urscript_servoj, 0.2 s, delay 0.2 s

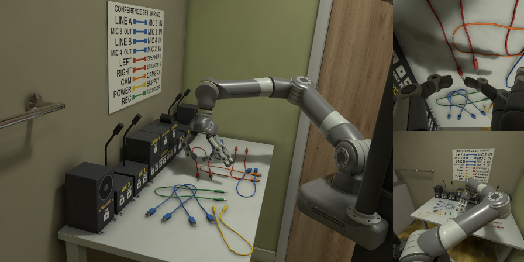R joints 25 67 88 96 -87 97 -173, 539 281 66, -11 14 -98, -85 -53 2, 22, tips 0 -24 158, 30 125 157, 0 22 160, -30 124 157. Torso joints 562. Camera -395 1060 574, 74 -60 -30, -61 -79 7
servoj([0.4371, 1.1616, 1.5399, 1.6754, -1.5255, 1.6861, -3.0111])
rq_move(218)
set_thumb([0.000, -0.024, 0.158])
set_index([0.030, 0.125, 0.157])
set_middle([0.000, 0.022, 0.160])
set_ring([-0.030, 0.124, 0.157])
set_torso([0.562])

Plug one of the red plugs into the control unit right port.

servoj([0.4383, 1.1655, 1.5343, 1.6865, -1.5276, 1.6699, -2.9715])
set_index([0.030, 0.124, 0.158])
set_ring([-0.030, 0.125, 0.157])
